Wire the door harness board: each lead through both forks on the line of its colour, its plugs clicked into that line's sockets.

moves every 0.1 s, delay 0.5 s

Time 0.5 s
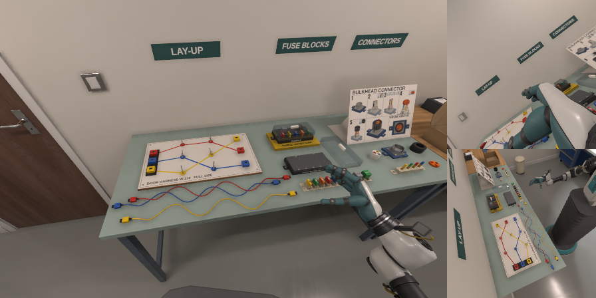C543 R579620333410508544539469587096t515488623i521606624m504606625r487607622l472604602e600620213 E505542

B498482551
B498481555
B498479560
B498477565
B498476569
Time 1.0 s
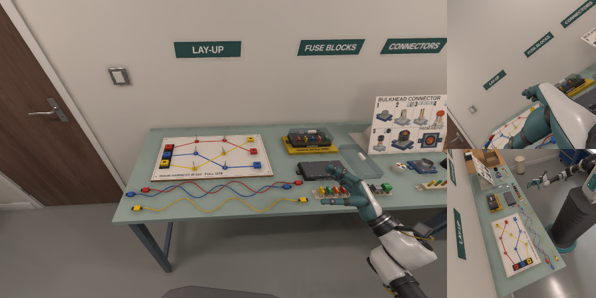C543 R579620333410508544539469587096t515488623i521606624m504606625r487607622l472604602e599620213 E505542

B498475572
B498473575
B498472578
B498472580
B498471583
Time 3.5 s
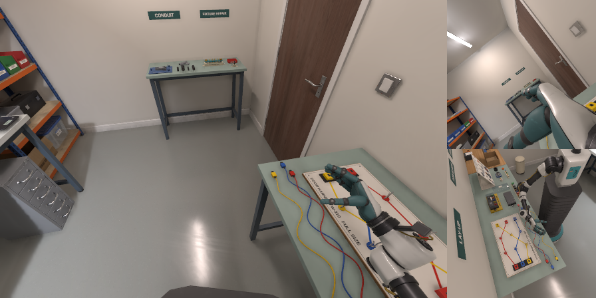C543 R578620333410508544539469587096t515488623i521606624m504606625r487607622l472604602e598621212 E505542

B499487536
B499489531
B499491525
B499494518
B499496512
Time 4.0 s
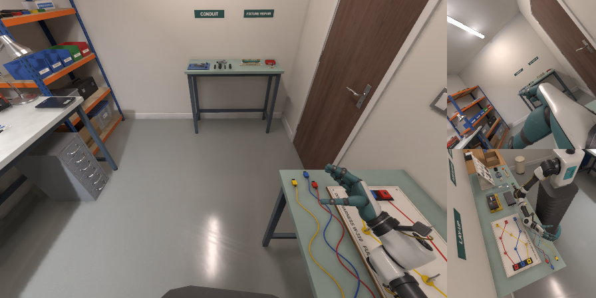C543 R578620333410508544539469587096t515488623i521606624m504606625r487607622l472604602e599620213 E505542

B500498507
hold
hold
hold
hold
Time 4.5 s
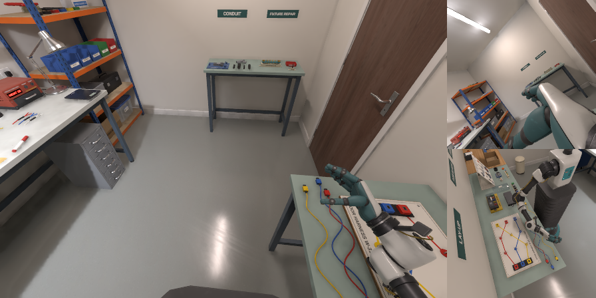C543 R578620333410508544539470587096t515488623i521606624m504606625r487607622l472604602e599620214 E505542

E498500
E483501
E455503
E420505
E389506
E368507
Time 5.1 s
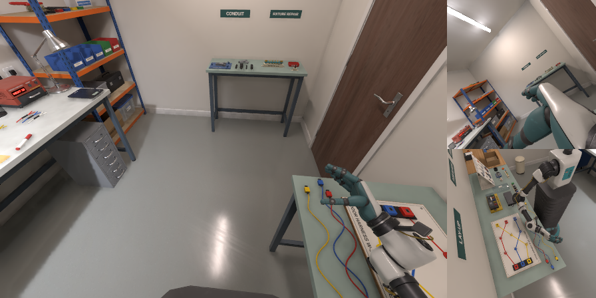C543 R578620333410508544539469587096t515488623i521606624m504606625r487607622l472604602e600620214 E505542

E361508
E367508
E388506
E421504
hold
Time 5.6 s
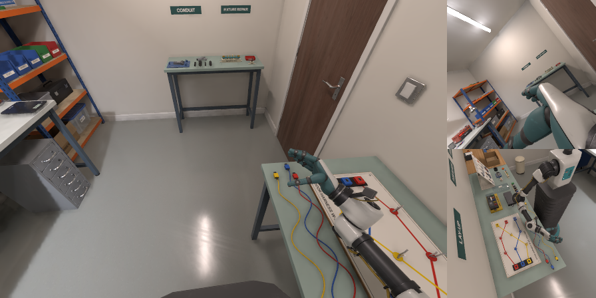C544 R547620351402508518514469594096t515488623i521606624m504606625r487607622l472604602e600620242 E489543

hold
hold
hold
hold
hold
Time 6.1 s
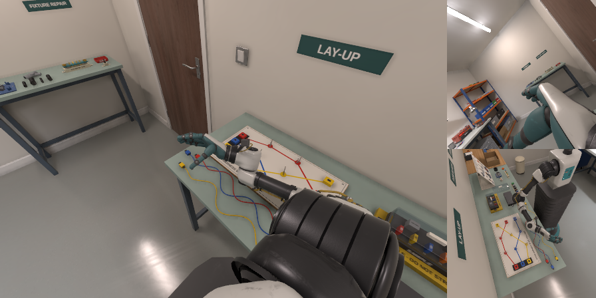C546 R463619354411508454454469583096t515488623i521606624m504606625r487607622l472604602e571619301 E452545

hold
Rm500499500
Ri498500500m500488501r500494501l500499500
Ri496500500m500457488r500467498l502482507
Ri495500500m502443464r502439474l505451500
Rm502458455r502446453l507438474
Ri498500500m502482467r504472453l505458452
Rl503486463
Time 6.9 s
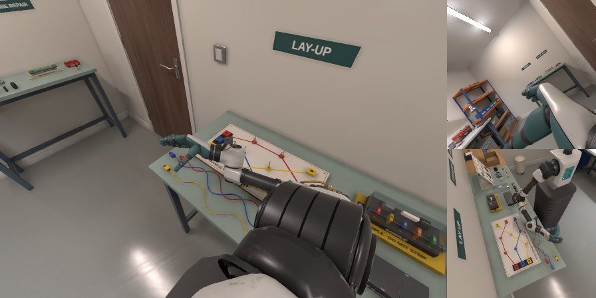C546 R454619352415508448448469580096t515488623i521606624m504606625r487607622l472604602e566619305 E448545

Rm500498493l500502483
Rl500501496
R498501503500502499500t500510501i500490501m500500497r500501496l501500497
R495505510500507498500t500512501i500489501
R492511520500513496500t500514501i500486501
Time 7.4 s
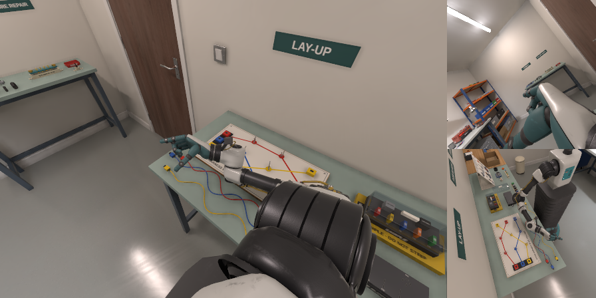C546 R454619352415508448448469580072t515488623i516604624m506545582r490540578l478538579e566619305 E448545

R489517529500520493500t500512500i500487500l500500499
R489521535499524491500t500513500i500487500
R491522536498525490500t500512500i500488500
R494523535497525490500t500511500i500495500
R496522533497525489500t500503500i500495500
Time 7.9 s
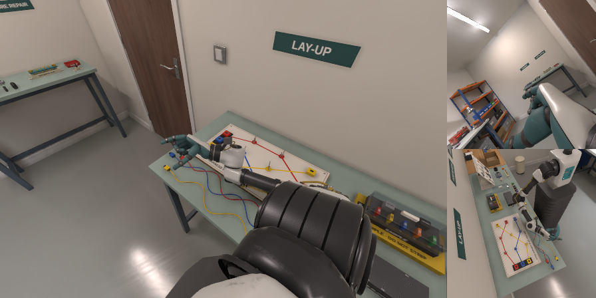C546 R454620353413509451451470582058t515496624i515596625m506543574r490540567l479539560e565620305 E448545

R499523530496525489500t500502500i500496500
R501522527495525488500t500502500
R503522523493524488500t500499500i500499500
R505522519492523488500t501509499i501490499m500500499r500500499l500500499
R508523514491523487500t500502500i500499500m500501500r500499500l500501500
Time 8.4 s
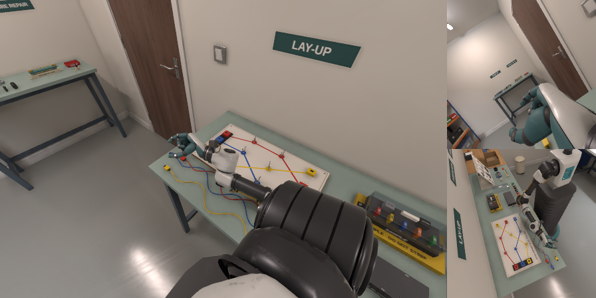C546 R449631372403522487482477596031t515515625i515578625m506543574r490540566l479539560e557628300 E448545

R510524510490522487500t500510499i500492499m500500499r500500499l500500499
R510523504489521487500t499498500i499504500m500500501r500500501l500500501
R510523498487521486500
R509524493487519487500
R509529491488516488500
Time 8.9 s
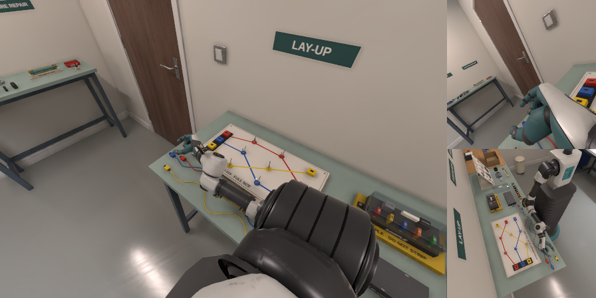C546 R451643386412541522519487597024t515518624i516573625m506543574r490540566l479539559e545635295 E448545

R507530492491512491500
R503525495
R501517498
hold
R500501499500500500500
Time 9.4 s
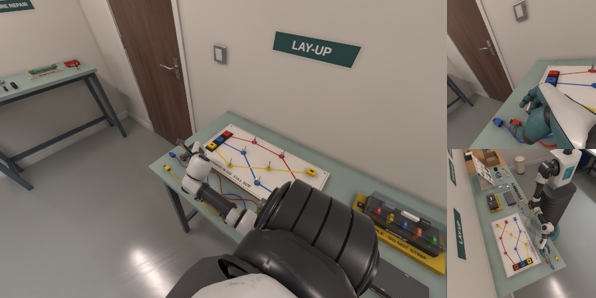C546 R457657389435565540550497586023t515520624i515573625m506543574r490540566l478539560e530640290 E448545

hold
hold
hold
hold
R499497499
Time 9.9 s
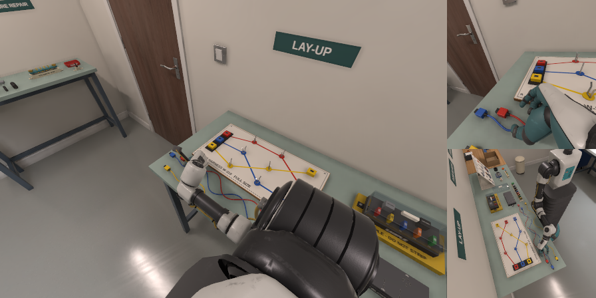C546 R460669387445573541559500581024t515520624i515574625m506543575r490540567l478539560e525641287 E448545

hold
R499497499
hold
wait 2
R495499503500502500500t501505500i500496500
R490500508500503500500
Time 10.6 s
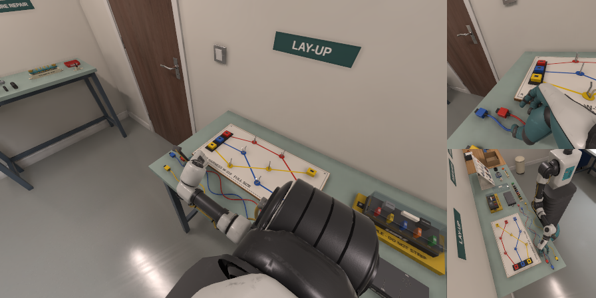C546 R460668387445573541559500581024t515520624i515574625m506543575r490540567l478539560e525641287 E448545

R484501514500504500500t500505500
R481503516500504499500t500499500i500501500
R483506514500504500500t501512497i502487497m500500498r500500498l501500498
R489510509t500501500i500497500m501500500r500500499l501500500
R495510504500501500500t501515496i501486496m500500499r500500499l501500499
R498506501t499496501i498504501m500500501r500500501l500500501
R499504500t501513497i501487497m500500499r500500499l500500499
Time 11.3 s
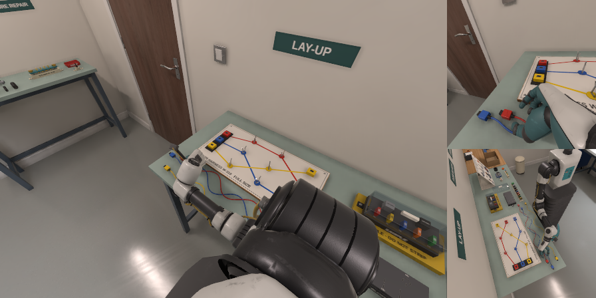C546 R456669390446573542562500578017t515525624i515570625m506543574r490540567l478539560e519640290 E448545

Rt502526491i503476491m500500497r500500497l500500497
Rt499495501i499505501m500500501r500500501l500500501
R501499498t499492502i499507502r500500502
Rt499491502i499508502r500500502l500500502
Rt499502501i500498501
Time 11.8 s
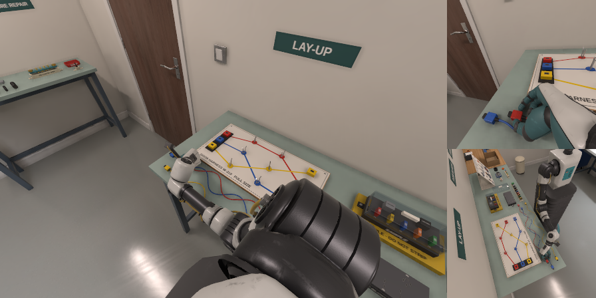C546 R452672394448573544565500576009t516530623i516564624m507543574r490540565l479539559e512638292 E448545

Rt500507500i501494500
Rt500508499i501492499
Rt500507499i501492499
Rt500506498i501493498
Rt501518494i503483494m500500497r500501498l501500498
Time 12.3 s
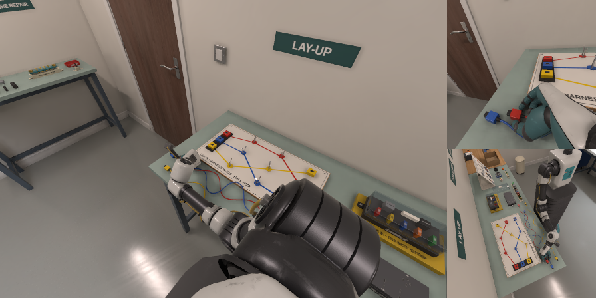C546 R451674395448573544565500576014t515526625i515568626m507543574r490540566l479539560e511638293 E448545

Rt503528489i505473488r500500497
Rt503529488i505472487m500500497r500500497l501500497
Rt501520493i503480492m500500497r500500497
Rt501514495i503486495m500500497r500500497l501500497
Rm500500497r500500497
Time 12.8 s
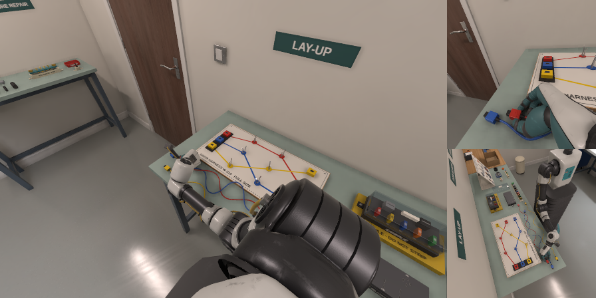C546 R451674395448573544565500576007t516531625i516562626m507543575r490540566l478539560e511638293 E448545

Rm500500497r500500497l500500498
Rt501515496m500500497r500500497l500500498
hold
R500493499i501486495m500500497r500501498l500501498
R500482499
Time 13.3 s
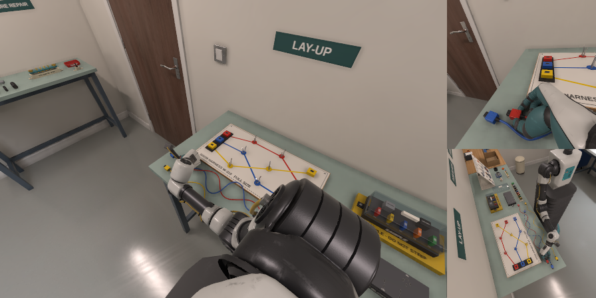C546 R451674395448573544565500576005t516532624i516561625m507544569r490540561l479539555e511638293 E448545

R500466499
R500451499m500501498r499501499l500501499
R503443502501498497500
R509443508501494490500t502517495i503484495r500501499l500501499
R515453514502489483500t501515495i502486495r500502499
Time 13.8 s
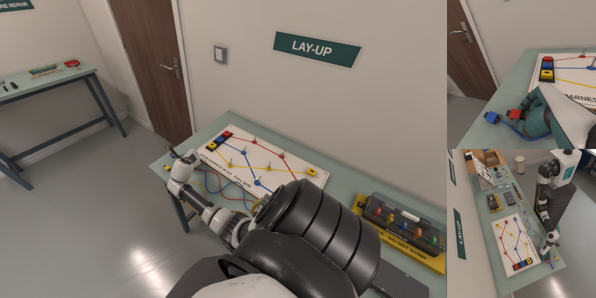C546 R451672395448573544565500576006t515532624i516561625m507544565r491540558l479540552e511638293 E448545

R519468518502486479500t502515495l500501500
R522482519502484477500
R523488519503484476500
R523490519503484475500
R522491519503484475500
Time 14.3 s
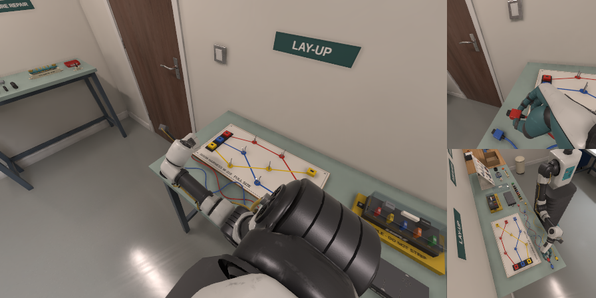C546 R454649397452577542561494579006t515532624i516562626m507545562r490542556l478541551e512637297 E448545

R522490519503484475500
R523491519503484476500
R522491519503484476500t501518494i503483494
R522491518503484476500t500514495i502486495
R522491518503484476500t501517494i503483494
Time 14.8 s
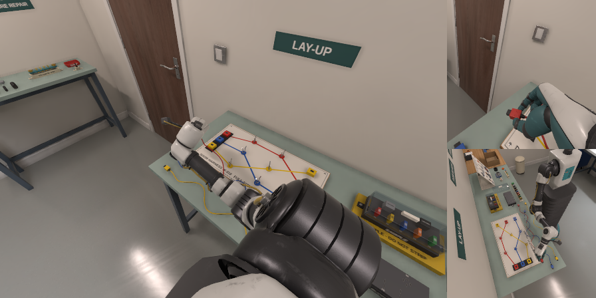C546 R465642406476590536530472591006t516532624i515562625m507545562r490543556l478542551e520632308 E448545

R523492518503483476500t501516495
R523492518503483475500t501515496i502486496
R523492518503484475500
R523492518503484476500
R523493518503484476500
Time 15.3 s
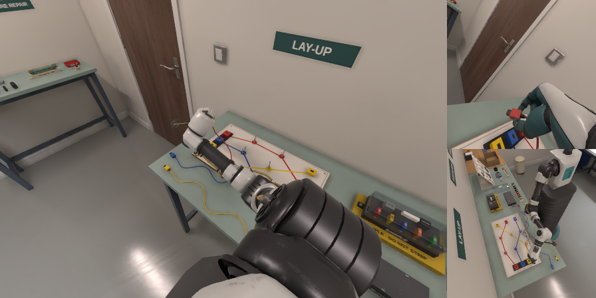C546 R478638417505593538490463592006t516532624i515561625m507545562r490543556l478542551e527626316 E448545

R523493517503484476500t501516495i503483494
R524493517503484475500t501514496i503485495
R522500516503485477500
R518516513502487481500i502485495
R513531509502491487500
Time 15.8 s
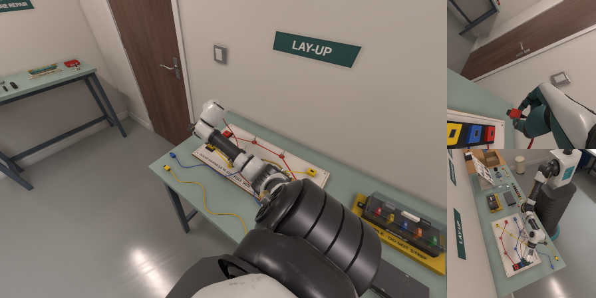C546 R490635427530583547450472582006t516532624i515562626m507545562r490543556l478542551e535620322 E448545

R506540503501495494500
R501541499
R499534498
R499522498
R500509498
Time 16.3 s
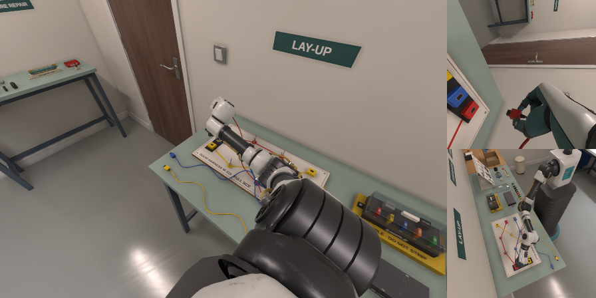C546 R501637436545566560425493565006t516532625i516562626m507545562r490543556l478542551e540616325 E448545

hold
hold
hold
hold
R500498499500500499500
